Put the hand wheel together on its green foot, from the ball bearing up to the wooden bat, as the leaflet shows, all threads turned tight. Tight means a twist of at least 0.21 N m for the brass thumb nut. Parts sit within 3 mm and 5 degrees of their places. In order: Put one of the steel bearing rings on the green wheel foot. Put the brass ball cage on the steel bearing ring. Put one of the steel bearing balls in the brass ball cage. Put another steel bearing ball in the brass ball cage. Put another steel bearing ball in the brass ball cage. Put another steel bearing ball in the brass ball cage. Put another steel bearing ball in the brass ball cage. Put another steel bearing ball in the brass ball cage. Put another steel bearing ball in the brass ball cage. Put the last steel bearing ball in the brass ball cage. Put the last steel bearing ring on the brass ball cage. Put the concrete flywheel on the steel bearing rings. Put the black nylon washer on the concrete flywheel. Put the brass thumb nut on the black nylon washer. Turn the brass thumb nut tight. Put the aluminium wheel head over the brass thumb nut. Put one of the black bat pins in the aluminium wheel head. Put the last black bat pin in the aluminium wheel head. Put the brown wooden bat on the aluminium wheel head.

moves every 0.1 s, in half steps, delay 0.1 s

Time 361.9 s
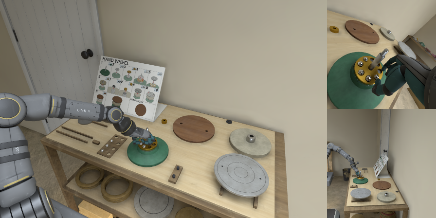C533 R481656411500599517600500498016t514519591i514559592m506537562e398581357

R385484522487488500500
R380508540485488500500
R388532559485488498500
R397548573485488500500
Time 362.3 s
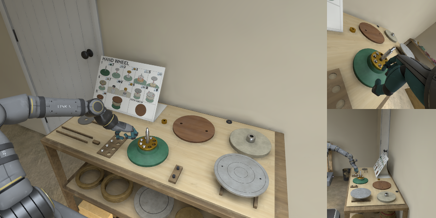C533 R461654416500599510600499505016t514519591i514559592m506537562e387581351

R403558579487488500500
R416562573490490501500
R436568557492492500500
R461566537494494502500
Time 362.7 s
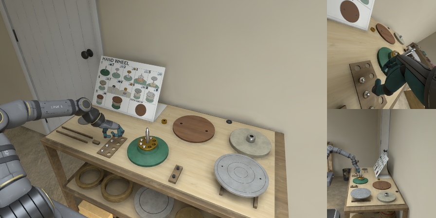C533 R444664429500600502599499511016t514519591i514559592m506537562e382591357

R482556518
R495538506
hold
R502506499
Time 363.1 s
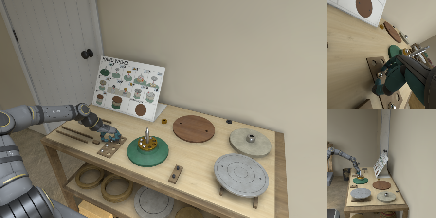C533 R441674432500600500599500513016t514519591i514559592m506537562e381597361

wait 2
Rt501505500i500495500
hold
Ri501495500
Ri501495500
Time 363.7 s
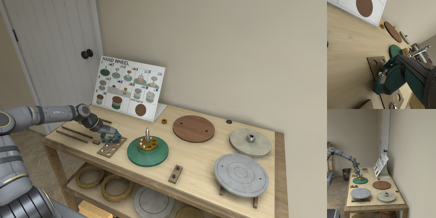C533 R441674432500600501599500513011t514523591i514556592m506537562e381598361

Rt500502500i500495500
Rt500502500i500495500
Rt500503500i500499500
Rt500500499i500498499
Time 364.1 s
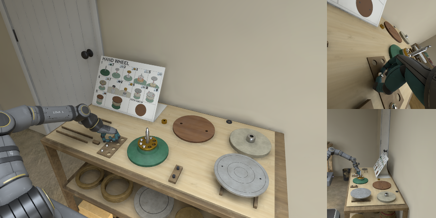C533 R441674432500600501599500513006t514525591i515551592m506537562e381598361

Rt500502498i501496497m500500499
Rt500504497i501494496m500500497
R502492499t501505498i501494497
R502480499t501505498i501494498m500500497
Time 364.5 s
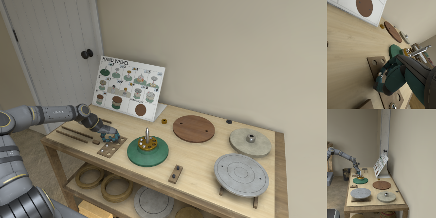C533 R441674432500600501599500513005t514526590i515550591m506537561e381598361

R509460495500496500500m500500497
R523442485502492499500t501506498
R540424473504486501500m500500497
R555412461505480503500
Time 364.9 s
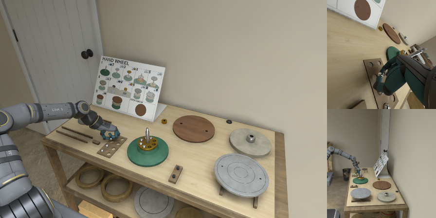C533 R442668431500600501599500515005t515526590i515549592m506537557e381594359

R565406453506476505500
R570404450505476503500i501494497m500500498
R570404450505476503500
R570404450505474503500e562434427
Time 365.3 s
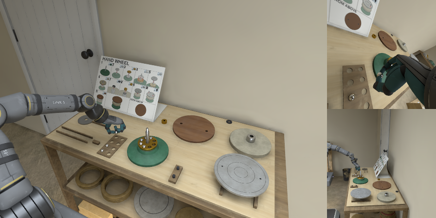C533 R452652424498600504596501528005t515526590i515549592m506537555e389580349

R574408448506474505500m500501499e571440424
R583414448506474505500
R594436451507474504500
R605464454507472502500
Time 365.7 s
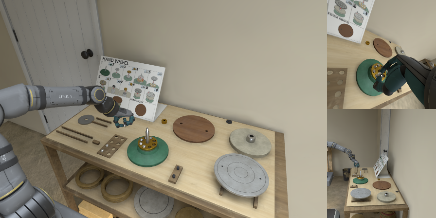C533 R465636415495600508590501543005t515526590i515549592m506538553e401569336

R600504466505474503500e634480439
R578536483505478503500e660496433
R554556500507480502500e656512441
R535578512507480502500
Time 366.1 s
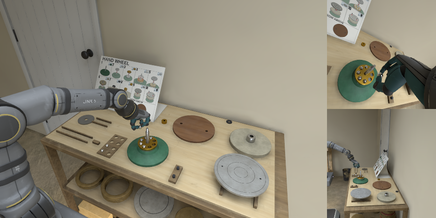C533 R481633408492599510582501557005t515526590i515549592m506538553e423564324

R530598518505478503500
R524602516504482501500
R516596512502486501500
R508576506
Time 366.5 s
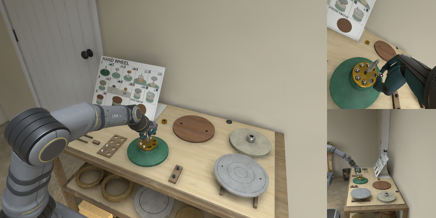C533 R487649411488599512575501567005t515526590i515549592m506538553e444570321

R504554501
R502534499
hold
hold
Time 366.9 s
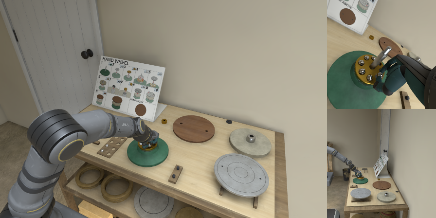C533 R488660411488598512572501569005t515526590i515549592m506538553e449572325

R500500500
hold
hold
Rt500503499i501497499
Rt499500500i500499500
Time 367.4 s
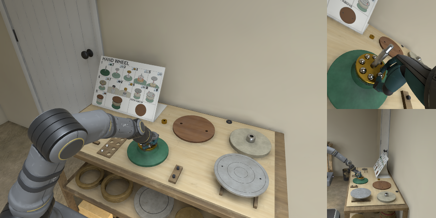C533 R488661411488599512572500569005t515526590i515549592m506538553e449572326

Rt500499500i500501500
Rt500498500i499502500
Rt500497500i500502500
Rt500497500i500503499
